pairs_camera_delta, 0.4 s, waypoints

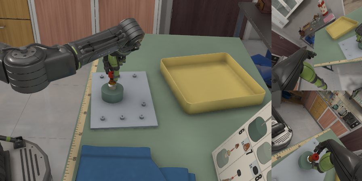R -77 -55 1039, -3 81 59, -40 -55 74, 33, tips 15 23 124, 24 71 125, 6 71 125, -10 41 66, -21 39 60. L -255 -388 1118, -4 81 59, -93 18 -32, 96, tips 15 12 123, 21 -106 124, 4 -106 125, -13 -107 122, -28 -104 102. Base. Camera 674, 4 -81 -59

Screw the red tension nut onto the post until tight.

R: position x=-2 y=+0 z=+1 rotation rx=+1.2 ry=-39.0 rz=-28.8 grip=+1 thumb thumb_x=+0 thumb_y=+0 thumb_z=+0 index index_x=+0 index_y=+1 index_z=+0 middle middle_x=+0 middle_y=+0 middle_z=+0 ring ring_x=+0 ring_y=+0 ring_z=+0 little little_x=+0 little_y=+0 little_z=+0 | L: position x=+0 y=+0 z=+0 rotation rx=-0.1 ry=+0.0 rz=+0.0 | base forward=+0 left=+0 turn_left=+0.0
